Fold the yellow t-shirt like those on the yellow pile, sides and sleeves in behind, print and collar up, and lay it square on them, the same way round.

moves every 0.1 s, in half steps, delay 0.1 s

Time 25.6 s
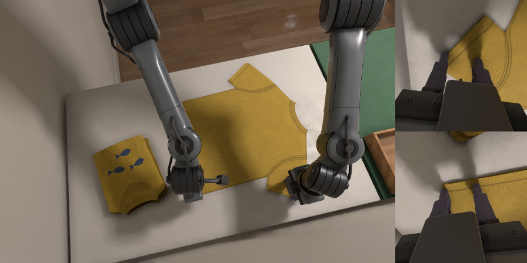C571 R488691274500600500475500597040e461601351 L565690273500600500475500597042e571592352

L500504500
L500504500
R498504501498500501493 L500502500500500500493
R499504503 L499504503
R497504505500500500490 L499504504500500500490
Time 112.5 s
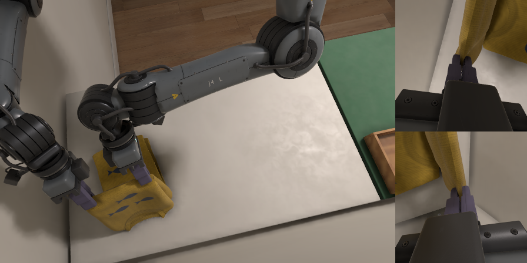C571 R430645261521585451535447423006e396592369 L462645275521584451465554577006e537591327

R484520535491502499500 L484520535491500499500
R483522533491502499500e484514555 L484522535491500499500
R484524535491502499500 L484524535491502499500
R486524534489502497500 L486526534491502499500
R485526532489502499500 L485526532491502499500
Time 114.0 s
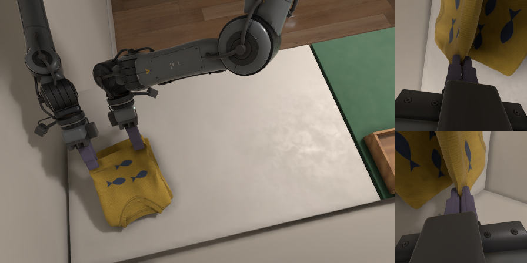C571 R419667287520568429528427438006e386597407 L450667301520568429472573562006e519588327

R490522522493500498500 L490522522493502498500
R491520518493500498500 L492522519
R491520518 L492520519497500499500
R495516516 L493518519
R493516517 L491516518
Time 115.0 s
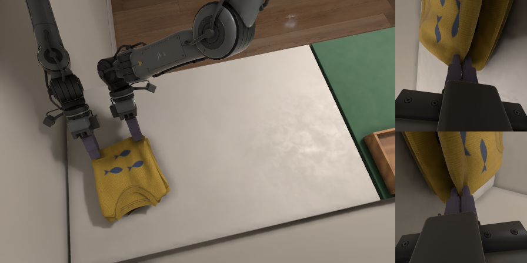C571 R415677297520564426526424441006e385597414 L446677310520564426474576559006e508590337

R497506503 L497506505
R499502503
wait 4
R501502502 L501500502
hold
R501500502 L501502502
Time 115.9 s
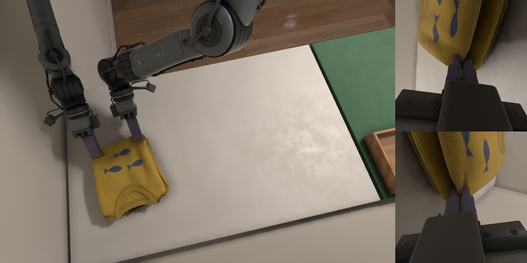C571 R414678297520564426526423441006e385597414 L446677311520564426474576559006e507590338

hold
hold
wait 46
R499504504498500501500 L499502504498502501500
R498506507497500499500 L498504507496502501500
R496506508497500499500 L496504508
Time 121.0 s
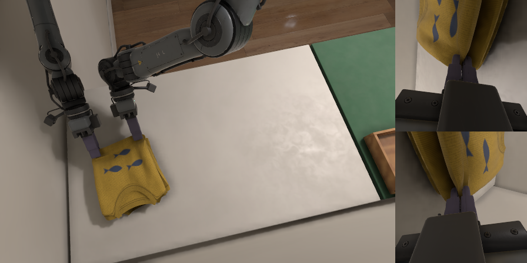C571 R414678297520563425526423442006e385597415 L446678311520564425474577559007e507590338

R495504506 L498504507
R497504505 L499502504499500498500
R498504507 L499502504
R498504507500500500500 L497502505
L499502504
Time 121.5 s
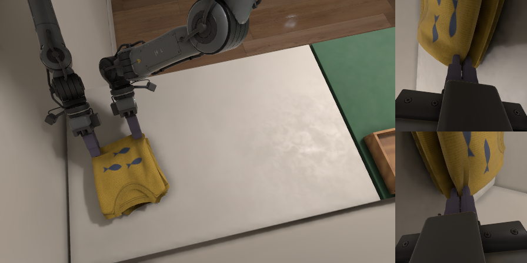C571 R414678299521562424526422443006e385597415 L445678313520562424475578557007e506590340

hold
hold
R499502503503500501508 L499500503500500500507
R499500503503500501515 L499500503500498500514
hold
R499500503 L501498502
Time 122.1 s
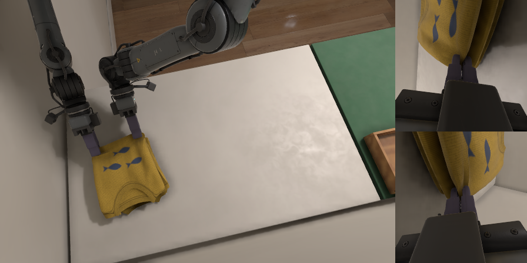C571 R414678299521562425526422443006e385596416 L445678313520562424474578557007e505591341

hold
hold
R501504502503500501508 L500500500500500500507
R499502504 L499498503e499496492
R498504507 L497498505
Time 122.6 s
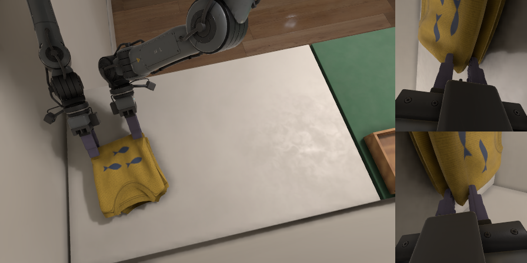C571 R413677299521562425526422443027e385596416 L445678313521562424474578557028e505591341

R497502511 L496496508
R495500516 L495496516
R494498521 L493496519
R495496523 L494496521
R495496523 L497496522
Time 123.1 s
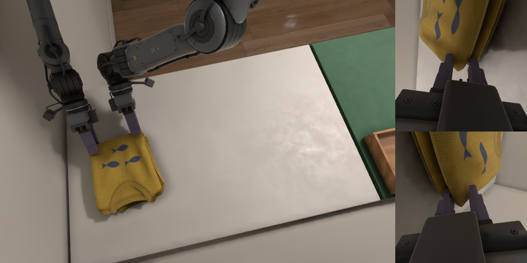C571 R412677302520563425526423442028e383595419 L444677316521562424474578557028e504590340

R496494520 L497496522
R497496518 L497496518
R498496513 L497496516
R501498508
hold
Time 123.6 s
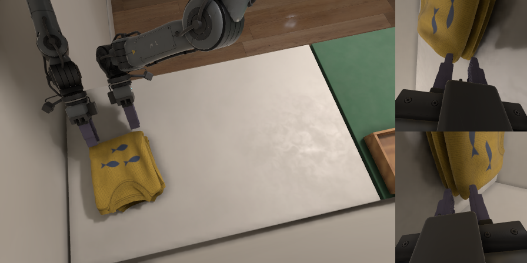C571 R411676307520563425526423442028e381594423 L443676321521562424474578557028e503591342

hold
R499500498
hold
hold
R500492506500502500504 L499492504504502501505
R501482510502502499510e502496518 L499484509507502502511
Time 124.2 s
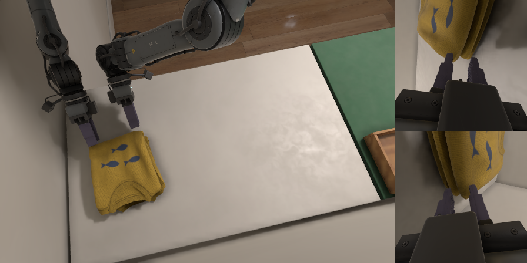C571 R411676308520563425526423442028e381593423 L443676322520562425474578557028e503591342

R502478512504502501500e497492518 L502478508
R501476510505502503517e492490515 L504476507504502501517
R501474508507502502500 L504474505507502502500
R504472507507502502516 L507472502507502502510
R506468506509504501500 L508470499509504501500
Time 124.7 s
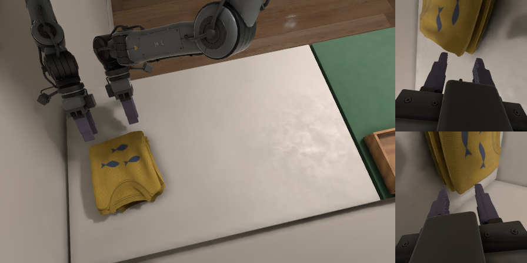C571 R412669311518567428526426438052e380591428 L443669324518567428474573563052e509590337

R510466505511504501512 L513468500511504501512
R512462505511504503500 L516462497511504503500
R515460508513506502511 L518460498513506502511
R519460508515506501500 L522460497515506501500
R519458508515506501508 L523458499515506501507
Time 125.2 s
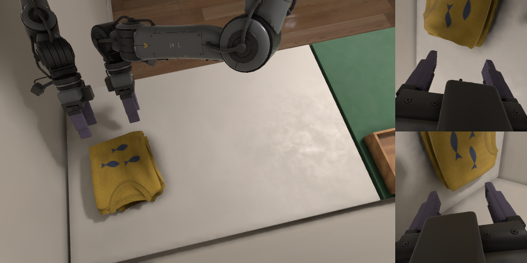C571 R415659313513575435524434429077e378590429 L448659324513576436476565572078e520591330

R519460507515506501500 L522458497513506502500
R519462508515506501504 L523462499513506502504
R521464506515506500500 L525466498515506500500
R523466505515506500504e527520485 L523466495514504498504
R524466503515506500500 L523466493514504498500
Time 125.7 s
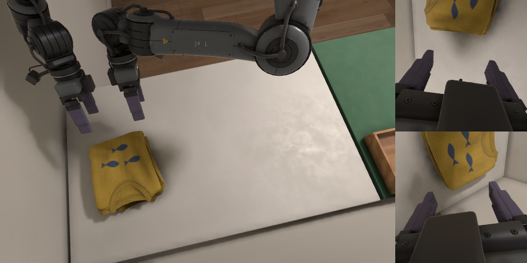C571 R420648315509583446520445419093e379591427 L454648323509584447480554582093e535593330

R523468501514504498500 L525468492512504498500
R519472500512504498500 L525474492510506499500
R516478499510506499500 L520478491510506499500
R513486500508506499500 L515484493506504500500
R509490501506504500500 L507490496504504501500
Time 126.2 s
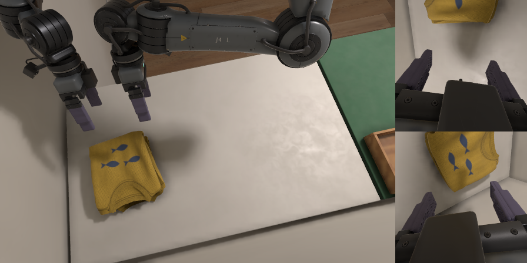C571 R426640315508589455514454412093e393599421 L460640321508590456485544588093e546596337

L503494497
R502498499501500502500
hold
R500500500
hold
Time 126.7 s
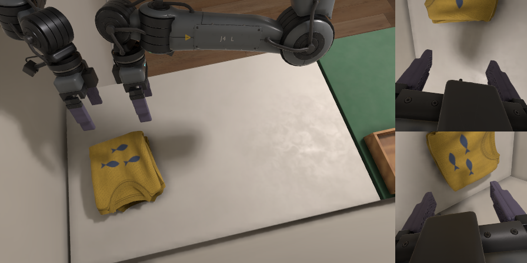C571 R427639315506590456514456411093e398601419 L461639320507590457486543589093e547597338

hold
hold
hold
hold
hold
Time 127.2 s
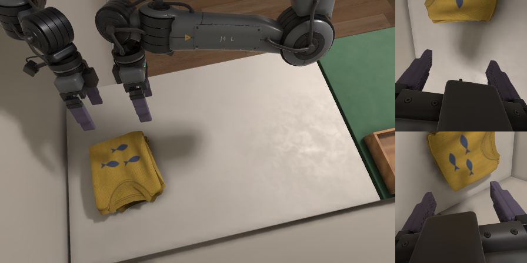C571 R427639315506590456514456411093e398601419 L461639320507590457486543589093e547597338

hold
hold
hold
hold
hold
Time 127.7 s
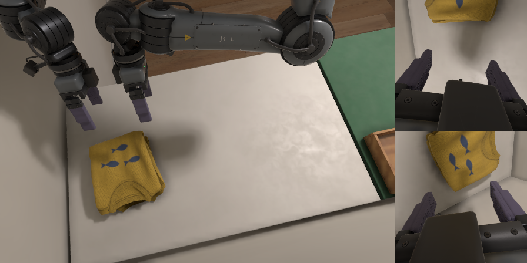C571 R427639315506590456514456411093e398601419 L461639320507590457486543589093e547597338

done
